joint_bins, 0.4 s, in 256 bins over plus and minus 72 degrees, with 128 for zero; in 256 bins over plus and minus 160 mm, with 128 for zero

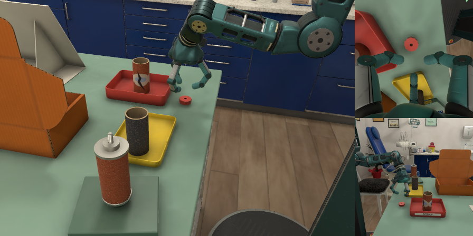R joints -24 -3 104 -31 -75 -128, 401 85 910, 1 1 -100, -89 45 0, 46, tips 0 -32 137, 27 16 136, -26 15 136. Torso joints 834. Base. Camera -33 720 1320, 48 -67 -56, -80 -60 4

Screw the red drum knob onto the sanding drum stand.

136 129 125 130 132 124 79 128 128 128 128 128 128 128 128 128 128 128 128 128
